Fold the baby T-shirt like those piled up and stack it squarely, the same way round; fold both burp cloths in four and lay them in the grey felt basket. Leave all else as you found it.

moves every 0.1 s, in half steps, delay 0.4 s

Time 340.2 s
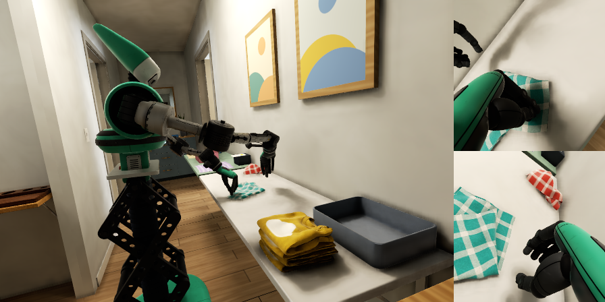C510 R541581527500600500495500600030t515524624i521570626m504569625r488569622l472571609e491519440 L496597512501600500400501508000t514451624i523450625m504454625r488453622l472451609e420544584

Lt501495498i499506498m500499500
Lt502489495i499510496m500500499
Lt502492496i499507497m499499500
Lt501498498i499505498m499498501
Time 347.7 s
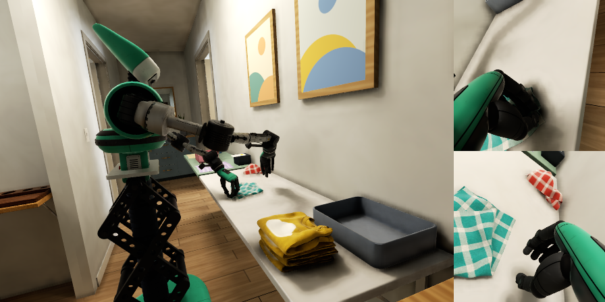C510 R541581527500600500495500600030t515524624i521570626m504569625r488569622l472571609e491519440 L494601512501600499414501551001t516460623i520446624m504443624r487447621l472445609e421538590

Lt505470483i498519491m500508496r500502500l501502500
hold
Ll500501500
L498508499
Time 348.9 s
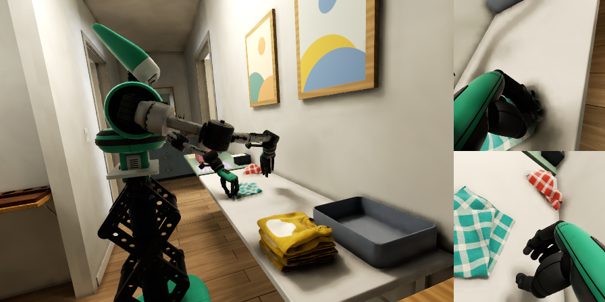C510 R541581527500600500495500600030t515524624i521570626m504569625r488569622l472571609e491519440 L494601512501600499414501551000t515456622i522447624m504445624r487450621l473448609e421538590

L503472522502508501500l500501500
L503476524502514501500
L503482524502516501500t505471483i497521490m501510495r500502500l500502500
L503488522501516503500
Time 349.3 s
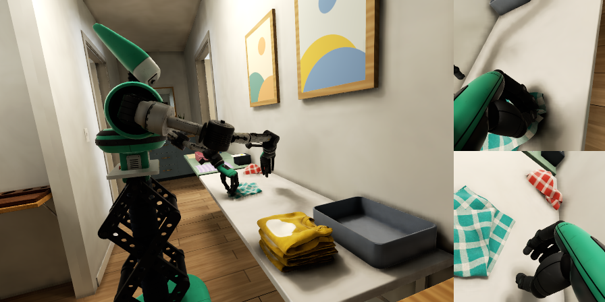C510 R541581527500600500495500600030t515524624i521570626m504569625r488569622l472571609e491519440 L494595514501600499414501551000t515455621i522447625m503446624r487450621l473448609e420535593

L501492517499512502500t505470483
L501496509500506500500i497521490
hold
L500500500
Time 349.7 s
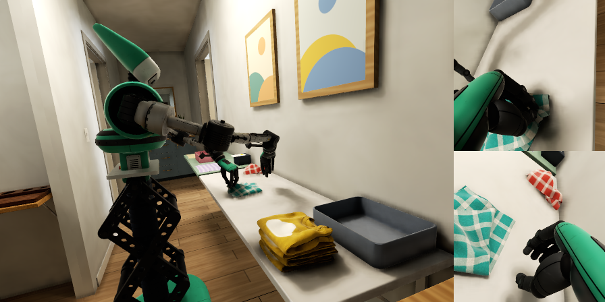C510 R541581527500600500495500600030t515524624i521570626m504569625r488569622l472571609e491519440 L495590519500600500419500558000t515454622i522447625m503446625r487451622l473449609e420530597

hold
L498500499i497522489
Lt505470482
L501496504500504500500
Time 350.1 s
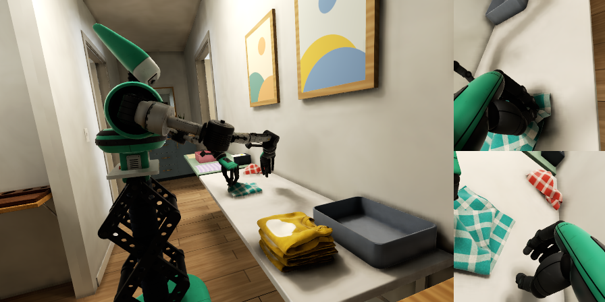C510 R541581527500600500495500600030t515524624i521570626m504569625r488569622l472571609e491519440 L495589521500600500422500563000t515454622i522447626m502447624r487452622l473450609e420528599

L506492513500508500500
L514484521500514500500
L519478532500520500500
L522476537500522500500
L519480538500524500500
L517486537500526500500
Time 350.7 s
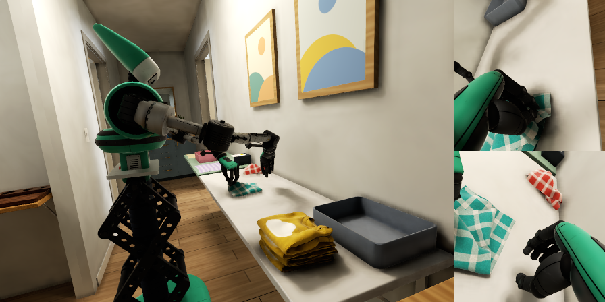C510 R541581527500600500495500600030t515524624i521570626m504569625r488569622l472571609e491519440 L495588523500600501424499565000t515454622i522447626m502447624r487452622l473450609e420527599

L517490537500526500500
L518494535500526500500
L516496535500526500500
L510498533500526500500
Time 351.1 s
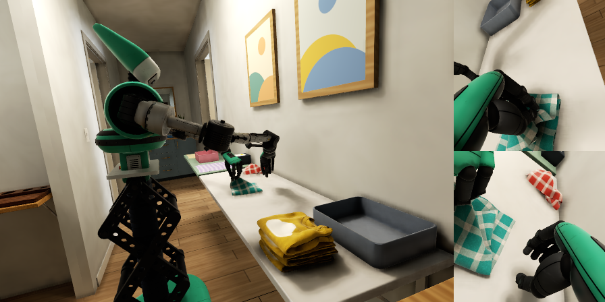C510 R541581527500600500495500600030t515524624i521570626m504569625r488569622l472571609e491519440 L500584530500600501436500577000t515454622i522447626m502447624r487452622l473450609e421522602

L504498533500526500500
L494506532500524500500
L485520531500520500500
L484532530500518500500
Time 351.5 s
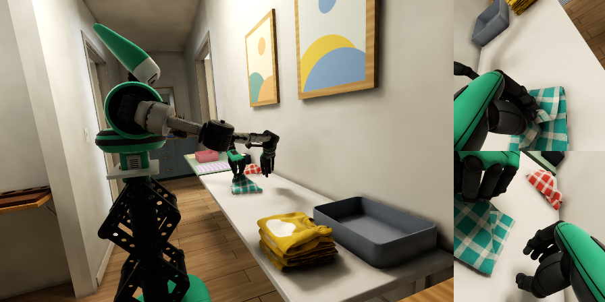C510 R541581527500600500495500600030t515524624i521570626m504569625r488569622l472571609e491519440 L503582538500600500452500588000t515454622i522447626m502447624r487452622l473450609e423520601

L480540527502516501500e494506500
L482542522502514501500e496506501
L484542518500512500500
L486538510500508500500
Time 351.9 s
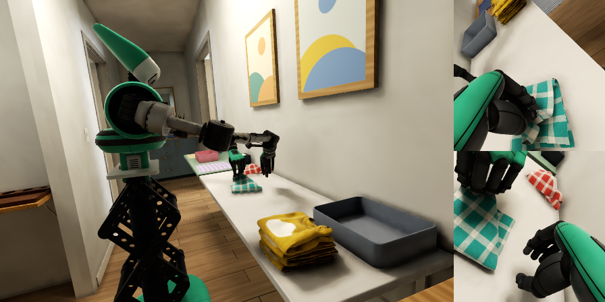C510 R541581527500600500495500600030t515524624i521570626m504569625r488569622l472571609e491519440 L502584545500600500469500595000t515453622i522447626m502447624r487452622l473450609e423521601

L489528507500506500500
L492520504
hold
hold
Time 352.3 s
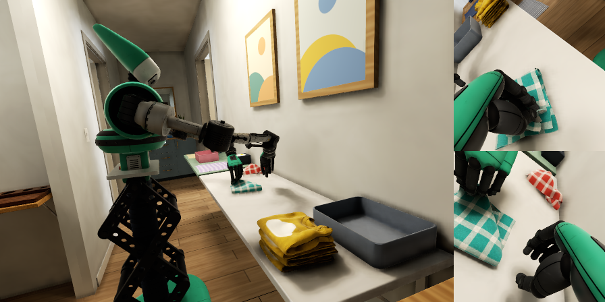C510 R541581527500600500495500600030t515524624i521570626m504569625r488569622l472571609e491519440 L498593550500600500479500598000t515453622i522447626m502447624r487452622l473450609e421523601

hold
hold
L499502502
L498504506
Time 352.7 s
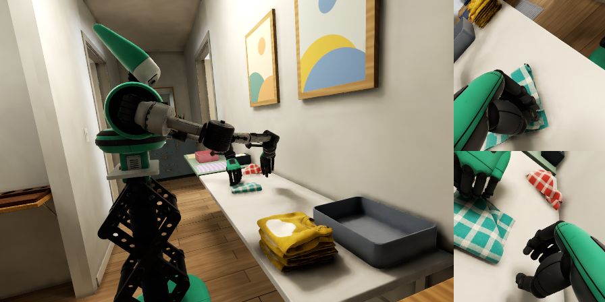C510 R541581527500600500495500600030t515524624i521570626m504569625r488569622l472571609e491519440 L497598551500600500482500598000t515453622i522447626m502447624r487452622l473450609e421525600

L497506508
L500506506
L499502504
hold
L500500500
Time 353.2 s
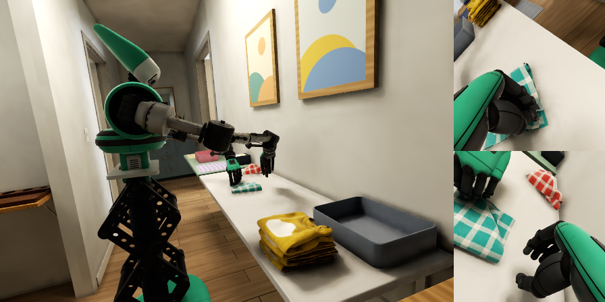C510 R541581527500600500495500600030t515524624i521570626m504569625r488569622l472571609e491519440 L497598551500600500482500598000t515453622i522447626m502447624r487452622l473450609e421525600

hold
Lt505472484i497521490
Lt503483491i498512494m502503498r500495501l499495501
L499500502t501505500i500496499m501492500r500489501l498487501
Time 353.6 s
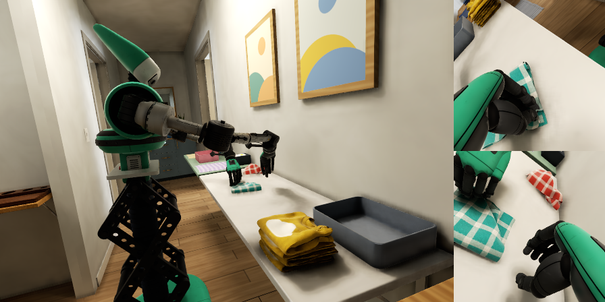C510 R541581527500600500495500600030t515524624i521570626m504569625r488569622l472571609e491519440 L497599552500600500482500598000t515453622i522447626m502447624r487452622l473450609e420525600

Lt500521503i500485501m501487501r499480500l499479500
Lt500524503i499484500m501485501r500483500l500484500
Lt500520502i498487500r500489499l501492499
Lt500507500i499495499l501497499
Li500499500m500498500
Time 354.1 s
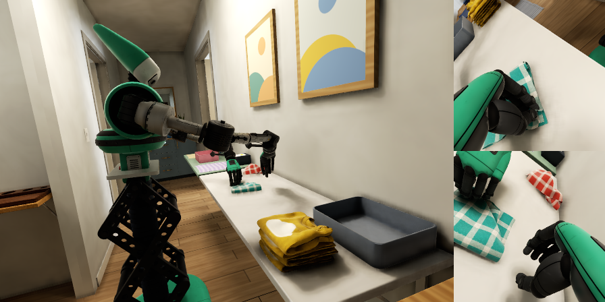C510 R541581527500600500495500600030t515524624i521570626m504569625r488569622l472571609e491519440 L497599552500600500482500598000t515454622i522446625m503445624r487447622l471445610e421525600

Lt500499500
L499498502t500499500i500501500
L499498504
L499498504
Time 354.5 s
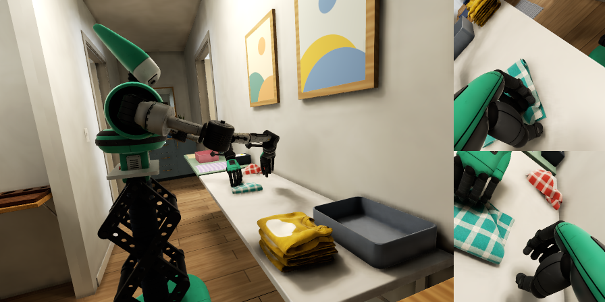C510 R541581527500600500495500600030t515524624i521570626m504569625r488569622l472571609e491519440 L497599552500600500482500598032t515477624i521430625m504430625r487431621l472430609e421525600

L499500504m500501500
L501500504
L501500504
L499498504
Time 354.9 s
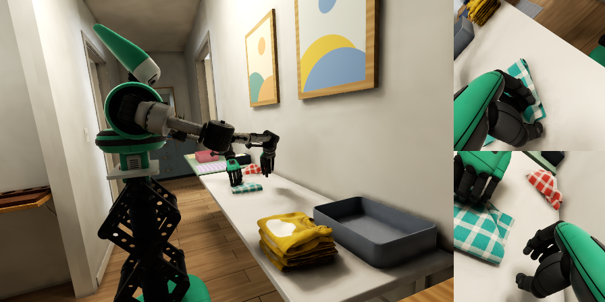C510 R541581527500600500495500600030t515524624i521570626m504569625r488569622l472571609e491519440 L497599553500600500482500598031t515476624i521431625m504430625r487430621l472429609e420525601

hold
hold
L500500500
hold
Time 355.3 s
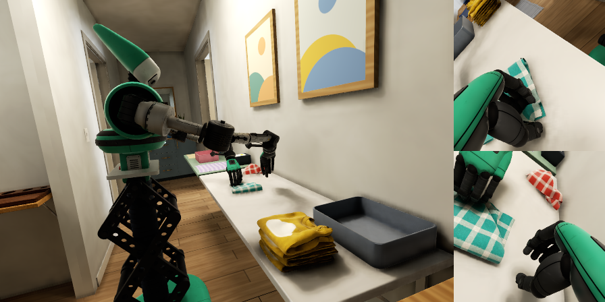C510 R541581527500600500495500600030t515524624i521570626m504569625r488569622l472571609e491519440 L497599554500600500482500598030t515476624i521431625m504431625r487430621l472429609e420525601

hold
L499484502
L498468506
L499458510
L497456514
L494460517500496500500
L494464519500492500500
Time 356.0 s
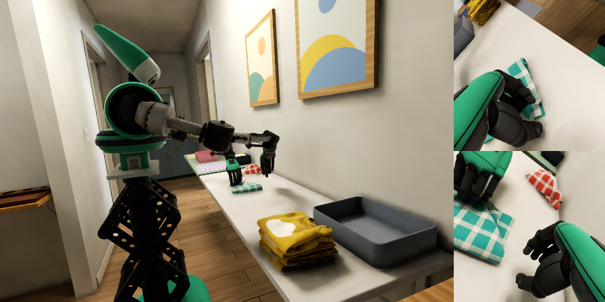C510 R541581527500600500495500600030t515524624i521570626m504569625r488569622l472571609e491519440 L497598554500600500482500598030t515476624i521431625m504431625r487430621l472429609e420524601

L493468521500488500500e482476517
L492470523500486500500
L492472525500482500500
L489478526500478500500
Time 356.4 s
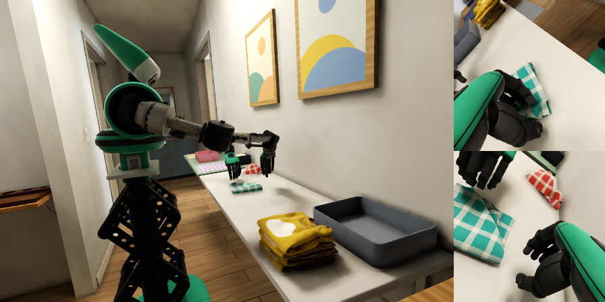C510 R541581527500600500495500600030t515524624i521570626m504569625r488569622l472571609e491519440 L496589557500600500481500598030t515476624i521431625m504431625r487430621l472429609e417521604

L490480530500474500500
L487482532499472502500
L487486534500468500500
L487490534500466500500
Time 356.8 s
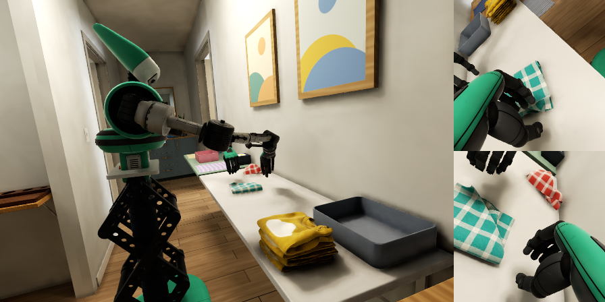C510 R541581527500600500495500600030t515524624i521570626m504569625r488569622l472571609e491519441 L494582562500600500470500595030t515476624i521431625m504431625r487430621l472429609e412516608

L491494528500472500500
L493498521500478500500
L496500511500488500500
hold
